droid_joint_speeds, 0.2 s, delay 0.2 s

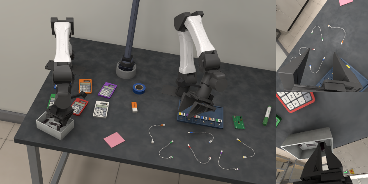R joints 21 30 85 52 100 35, 456 -157 39, 28 -9 -96, 28 96 -1, 13. L joints -33 -26 138 45 62 91, 321 326 120, 55 -21 -81, -77 -51 -39, 75. Camera 1523 299 1245, -74 -11 -66, -22 97 9

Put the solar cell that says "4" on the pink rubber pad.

[0.26, -0.20, 0.15, -0.26, 0.08, -0.17, 0.96, 0.00, 0.00, 0.00, 0.00, 0.00, 0.00, 0.00]
